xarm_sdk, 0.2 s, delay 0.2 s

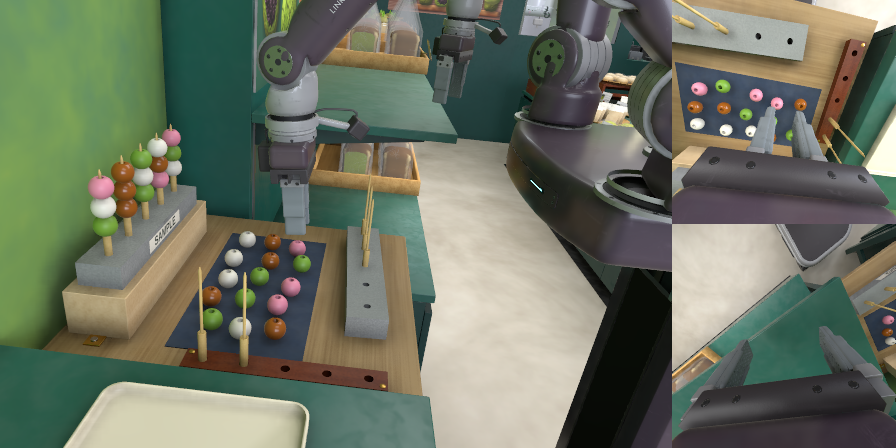R 219 -404 259, 0 0 -100, 43 90 0, 94. L 473 78 142, -10 -1 -99, 0 100 -1, 26. Base. Camera 393 740 450, 3 -91 -42, -99 -8 9
right.set_servo_cartesian([219.1, -404.4, 258.9, 179.8, 0.2, 154.4])
right.set_gripper_position(850)
left.set_servo_cartesian([473.5, 78.5, 142.0, -179.6, -5.9, 179.9])
left.set_gripper_position(237)
base.move(0.0, 0.0, 0.0)

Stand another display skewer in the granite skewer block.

right.set_servo_cartesian([219.1, -404.2, 259.0, 179.8, 0.2, 154.4])
left.set_servo_cartesian([479.0, 172.5, 132.1, -179.9, -5.9, 179.9])
